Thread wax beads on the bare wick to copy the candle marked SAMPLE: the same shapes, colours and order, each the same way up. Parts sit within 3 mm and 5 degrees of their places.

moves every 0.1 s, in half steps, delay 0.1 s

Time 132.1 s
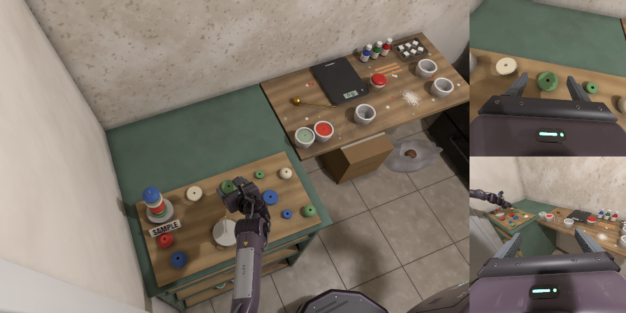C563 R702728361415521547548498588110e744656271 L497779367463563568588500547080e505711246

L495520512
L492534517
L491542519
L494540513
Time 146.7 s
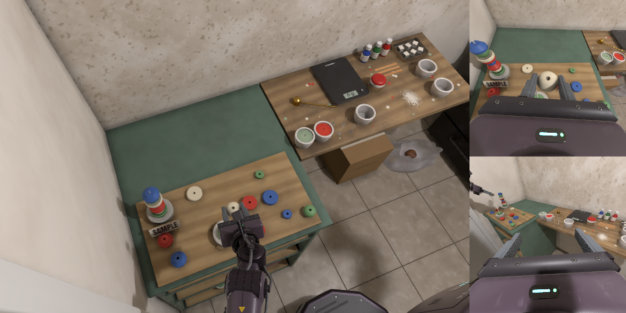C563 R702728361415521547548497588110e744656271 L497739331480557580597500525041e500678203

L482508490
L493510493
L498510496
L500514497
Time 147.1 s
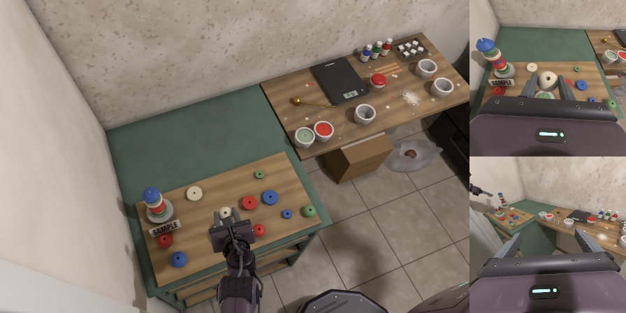C563 R702728361415522547548497588110e744656271 L493742330480557580597500525041e500677202

L501520499
L501532499
L500548497
L500568497
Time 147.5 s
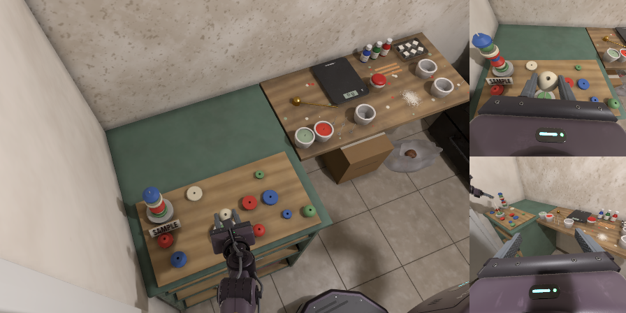C563 R702728361415522547548497588110e744656271 L494749330480557580597500525041e499680204

L500586497
L501594499
L501592499
L500582497
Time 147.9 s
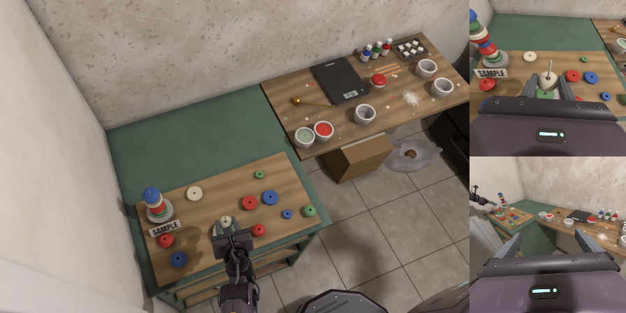C563 R702728361415522547548497588110e744656271 L494769330480557580597500524041e499690209

L500566497e501534523
L500544497
L500524497500500500525
L501512496
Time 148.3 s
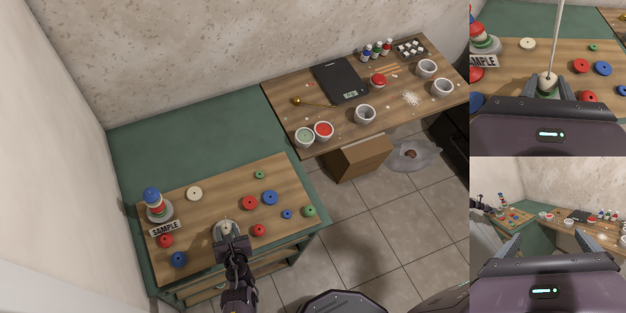C563 R702728361415522547548497588110e744656271 L493780330480557580597500524041e499696213

hold
hold
hold
hold
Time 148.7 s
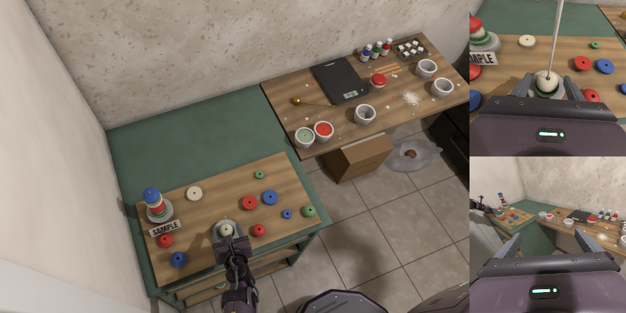C563 R702728361415522547548497588110e744656271 L494780330480557580597500524066e499696213

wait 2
L502492486
L500484470
L489474452499496501500
L470466443497492500500
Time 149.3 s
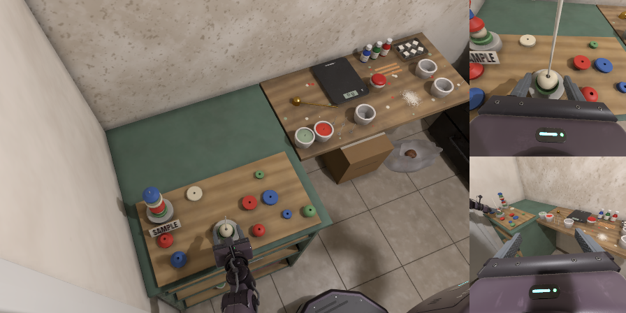C563 R702728361415522547548498588110e744656271 L493778326480557580597500525066e499691209

L441470452499488499500
L415482469497486497510
L399498489496484499500
L394510504496480499500
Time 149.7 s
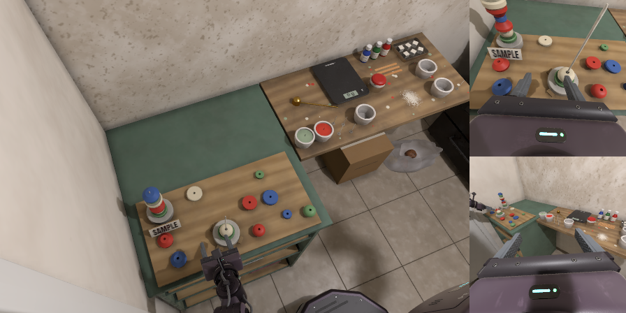C563 R702728361415521547548497588110e744656271 L479773317473559576594500534066e499685206

L396514511494480497500
L396508508496480499500
L401504505496480499500
L414506503496482499500
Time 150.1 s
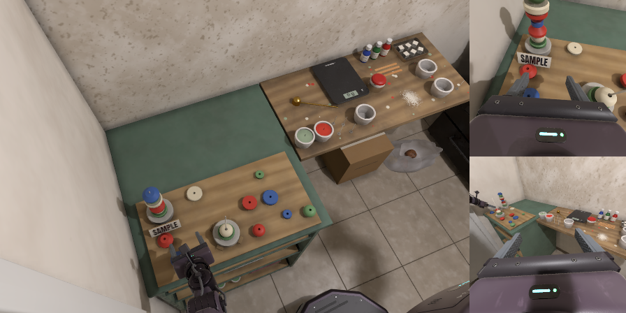C563 R701728361415522547548497588110e744656271 L456776319463562569588500548076e498691211

L439512504499488499500
L468516506500494500500
L489510503
L499502499
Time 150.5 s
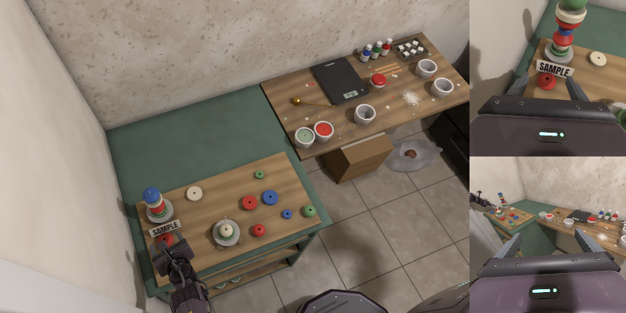C563 R701728361415522547548497588110e744656271 L444779321458563565584500554076e498695215

hold
hold
hold
hold
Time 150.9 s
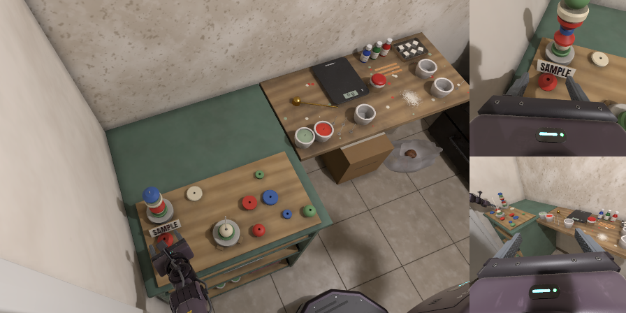C563 R702728361415522547548497588110e744656271 L444779320458563565584500554076e498695215

L500500500
L501498501
hold
hold
hold
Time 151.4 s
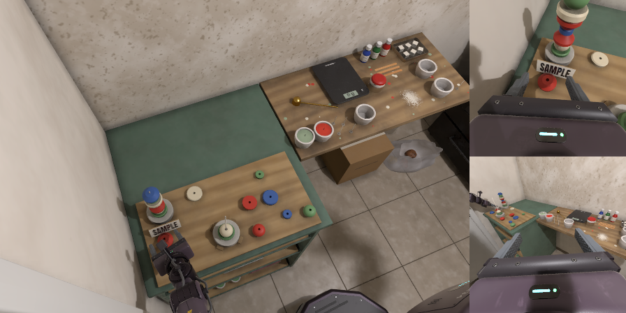C563 R701728361415522547548497588110e744656271 L444779321458563565584500554076e498695215

L497508503
L495520509
L494534516
L492542517
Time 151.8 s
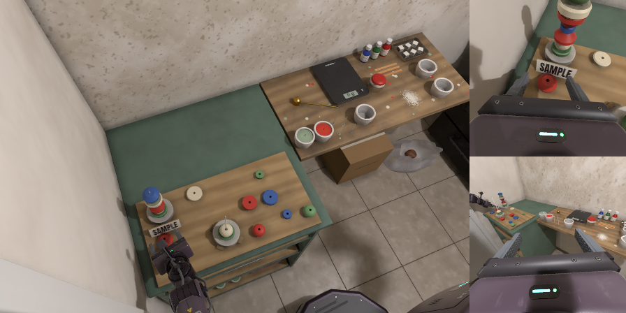C563 R702728361415522547548497588110e744656271 L443785324458563565584500554076e499699219

L495538512
L499526504500498500460
L500514500500498500460
L499506499500500500460
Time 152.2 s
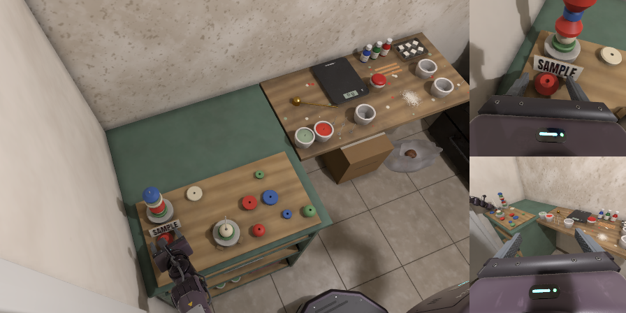C563 R701728361415522547548497588110e744656271 L442790325458563565584500555068e500704223

hold
L501500499500500500460
L501498499500500500460
L501498499500500500490
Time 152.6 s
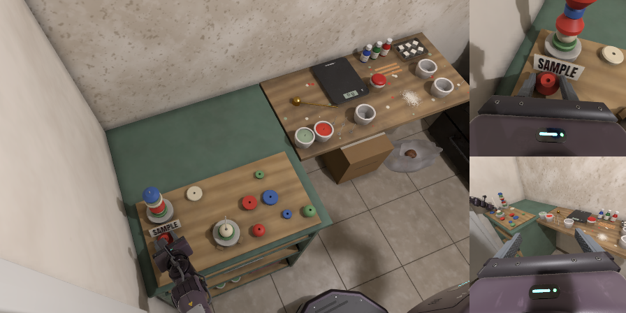C563 R701728361415522547548497588110e744656271 L442790325458563565584500554048e500704223

L500498497500500500490
L500498497500500500490
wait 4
L503484500
L507466498
L520442496500502500500
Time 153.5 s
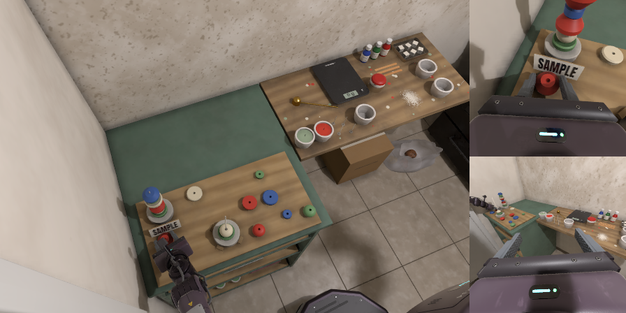C563 R701728361415522547548497588110e744656271 L442788325458563565584500555048e499702222

L538426494500504500500
L553418492500506500500
L565420491500508500500
L569418492500508500500
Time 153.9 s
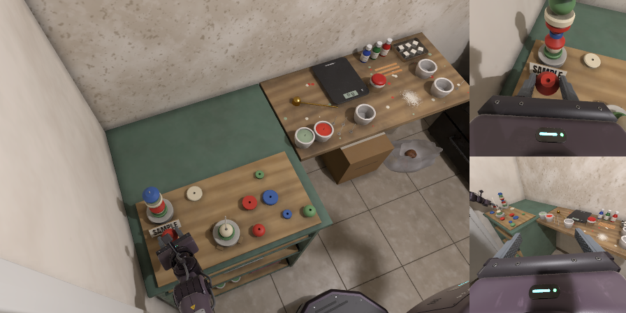C563 R701728361415522547548497588110e744656271 L451772324460563566585500552048e498690212

L568418494501508499500
L563414495501508499500
L559412494500506500500
L556416494500506500500
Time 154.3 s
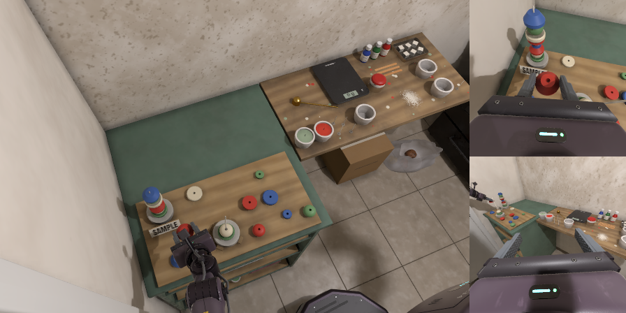C563 R702728361415522547548497588110e744656271 L466754323463563568588500547048e499679204

L552426493500506500500
L539444495
L525464496500502500500
L513484498
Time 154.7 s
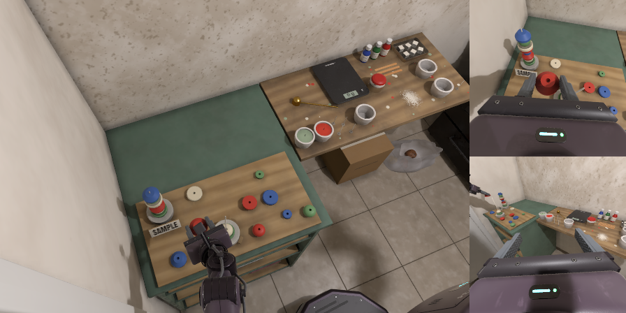C563 R702728361415521547548497588110e744656271 L476739322466563570590500544048e501674200

hold
hold
hold
L513498504
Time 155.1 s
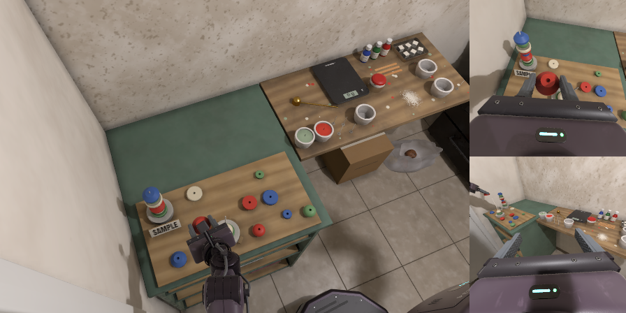C563 R701728361415522547548497588110e744656271 L476739322466563570590500544048e501674200

L526498510
L542498519
L555498526
L555500526
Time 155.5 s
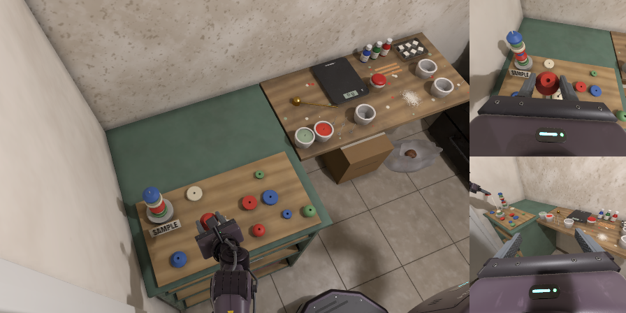C563 R702728361415522547548497588110e744656271 L485739326466563570590500544048e500677204

L546502520
L533506514
L520508507
L510510501
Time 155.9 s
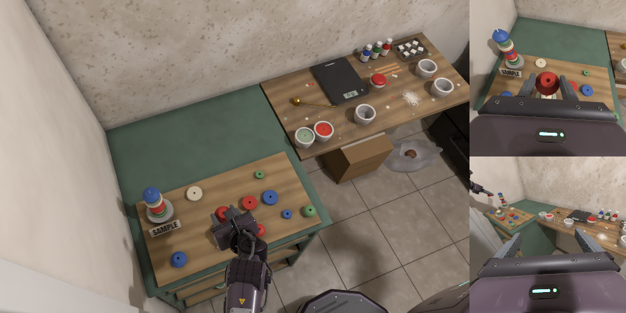C563 R702728361415522547548498588110e744656271 L493740330466563570590500544048e498682208

L501510499
L499512499
L500518497
L500528497
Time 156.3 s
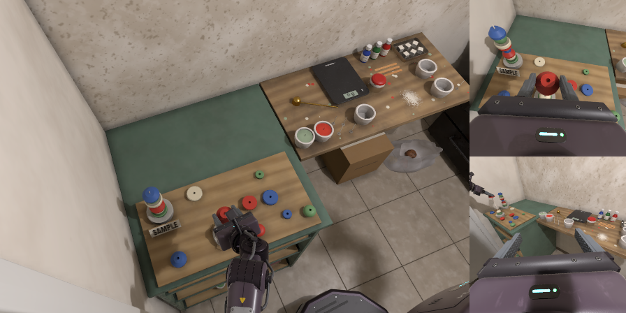C563 R702728361415522547548497588110e744656271 L493744330466563570590500544048e498683208

L500538497
L500554497
L500572497
L500580497e499528518
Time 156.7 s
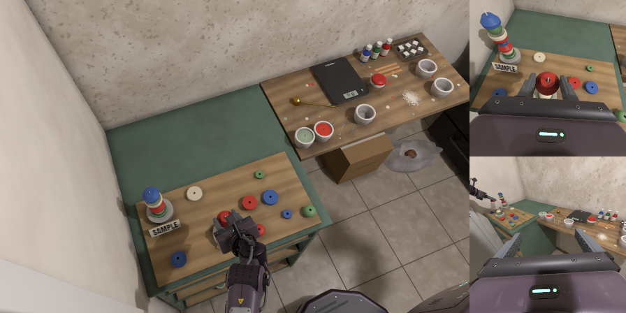C563 R702728361415522547548497588110e744656271 L493756330466563569590500544048e498687210

L500580497e498526520
L500568497
L500554497
L500536497
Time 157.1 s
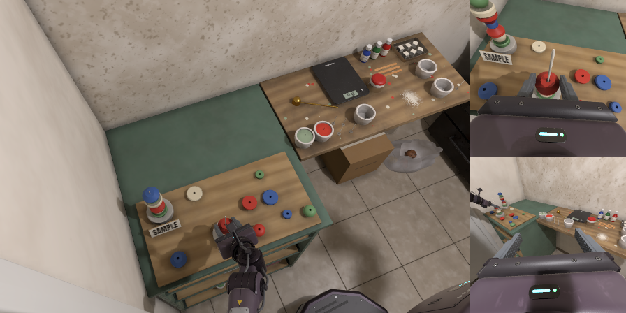C563 R702728361415522547548498588110e744656271 L493771330466563570590500544048e498693214

L501522499500500500526
L501510499
L500502497
hold
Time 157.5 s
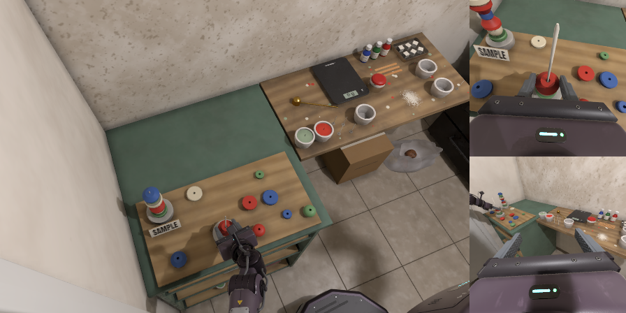C563 R702728361415522547548498588110e744656271 L493774330466563569590501544065e498695215

hold
hold
hold
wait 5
L506492484
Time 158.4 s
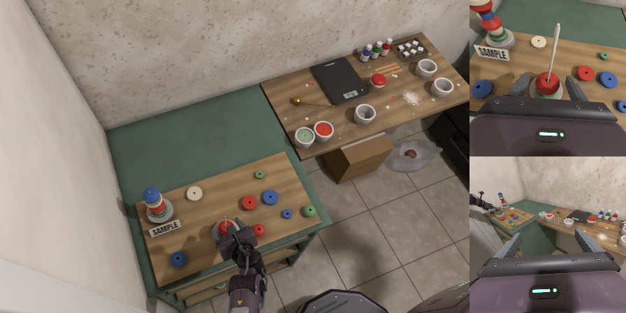C563 R702728361415522547548497588110e744656271 L493774330466563569590500544074e498695214

L517484472501502499500
L537476468501506499500
L557474473500510500500
L578484495500516500500
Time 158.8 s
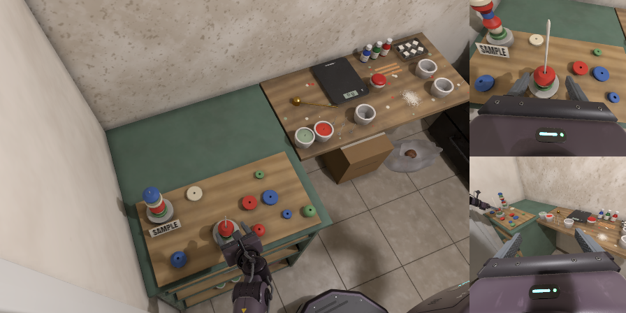C563 R702728361415521547548497588110e744656271 L501770325469563571592500540074e499689210

L592498521501522501482
L599512536501524501500
L600522539500524500500
L601522537501526499500
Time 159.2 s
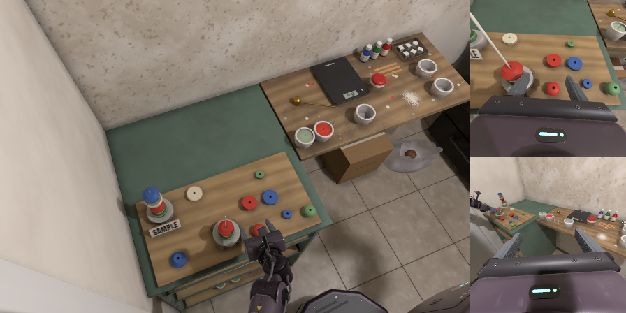C563 R702728361415522547548498588110e744656271 L522772332481563576597500524061e499698215

L601516535503526500500
L595514535503524500500
L585516534500522500500
L557520527500516500500
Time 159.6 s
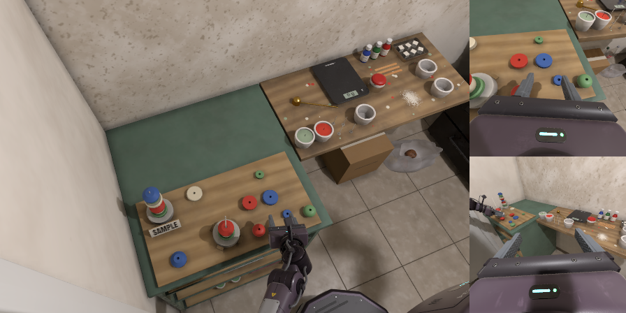C563 R702728361415522547548498588110e744656271 L544776341497562578600500504056e502709225

L526522516
L509514505
L501504499
hold
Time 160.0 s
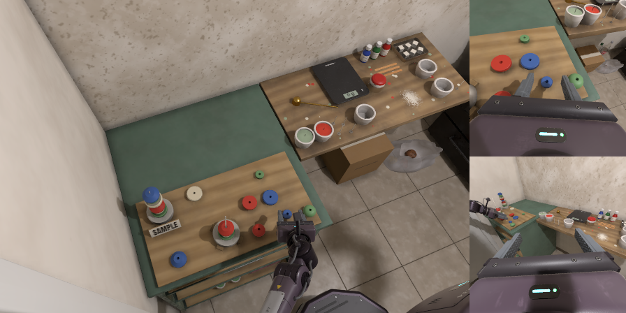C563 R702728361415522547548498588110e744656271 L546779343498562578600500503056e503712228

hold
L499508504500502500500
L498520511
L499532516
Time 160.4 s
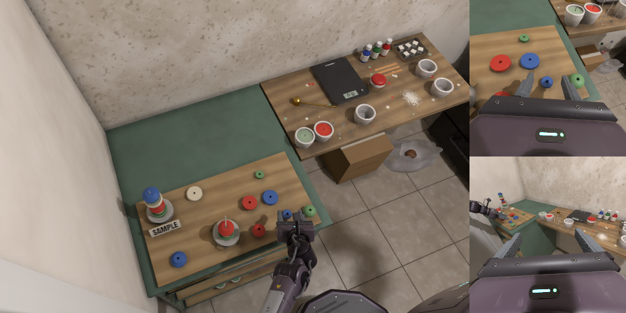C563 R702728361415522547548498588110e744656271 L546781344498562578600500502056e504713229

L499542516
L499538510
L499528504500500500460
L499516501501500499460
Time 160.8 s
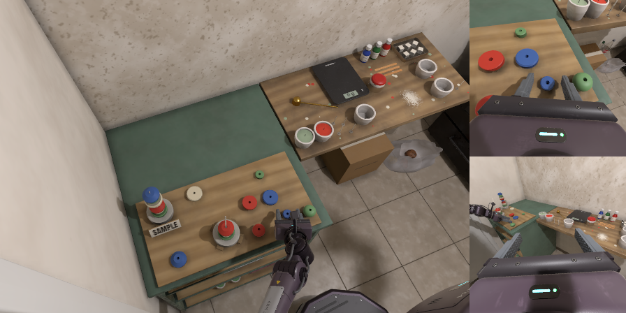C563 R702728361415522547548498588110e744656271 L546789347498562578600500502056e506718232

L499508499501500499460
hold
L500498497500500500460
L500498497500500500469
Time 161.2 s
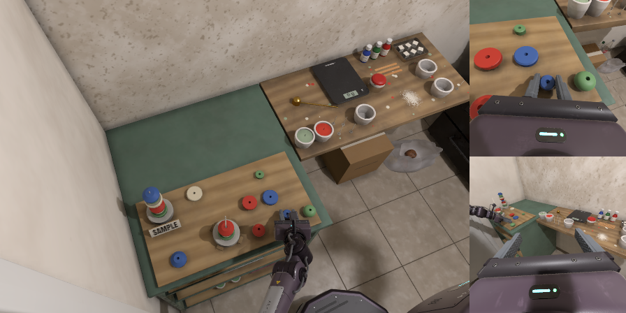C563 R702728361415522547548498588110e744656271 L546790347499562579600500502031e506718232

hold
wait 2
L497486497
L493470496500498500500
L480450493500496500500
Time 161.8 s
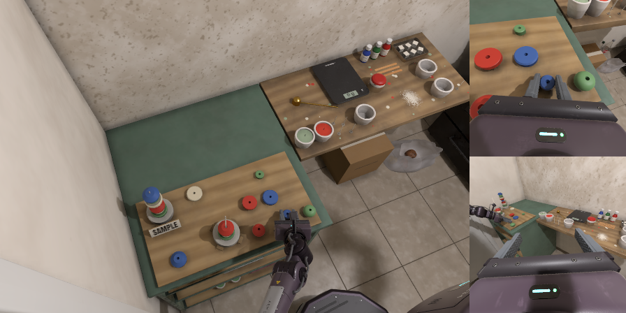C563 R702728361415522547548498588110e744656271 L546788347499562579600500502031e506717232

L468436487500494500500
L450430481500492500500
L437432478500492500500
L431432475500490500500
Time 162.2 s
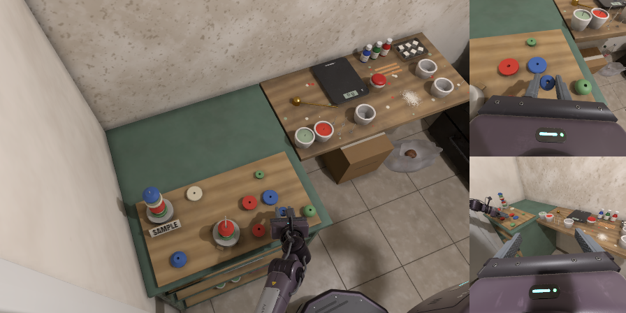C563 R702728361414521547548498588110e744656271 L537775344494562578600500507031e501707225

L431432478500488500500
L434430478500490500500
L437426478500490500500
L439424478500490500500
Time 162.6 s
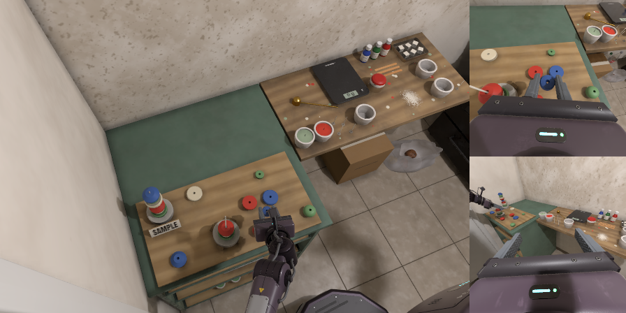C563 R702728361415521547548498588110e744656271 L522760339488562578599500515031e498694216

L441424479500490500500
L445430480500492500500
L448440483500492500500
L461456486500494500500
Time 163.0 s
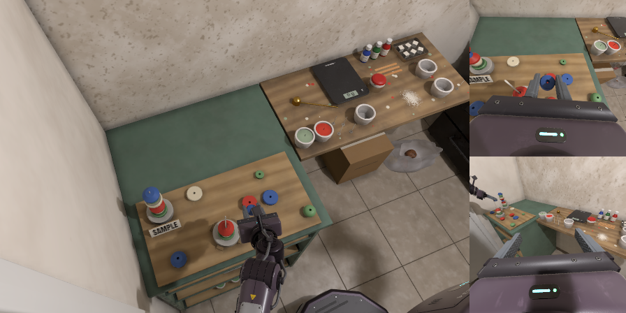C563 R702728361415521547548497588110e744656271 L509742335482562577597500523031e498684209

L474472490500496500500
L487484494
hold
hold
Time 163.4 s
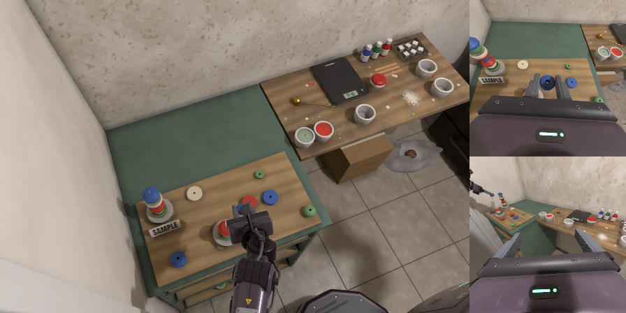C563 R702728361415522547548497588110e744656271 L505739333481562576597500524031e498682207

hold
hold
L487500494
L471500490
L458502486
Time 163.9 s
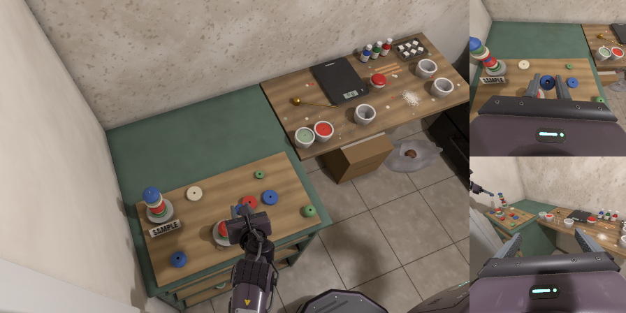C563 R702728361415522547548498588110e744656271 L502739333481562576597500524031e499681206

L452502484
L461506486
L473508491
L488512495
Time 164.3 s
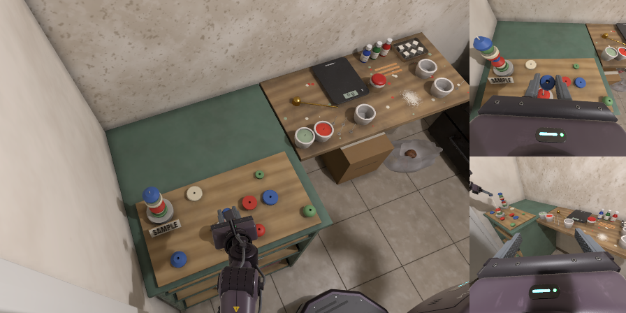C563 R702728361415522547548497588110e744656271 L494740330481562576597500524031e500678204

L496512496
L500514497
L501520499
L501532499
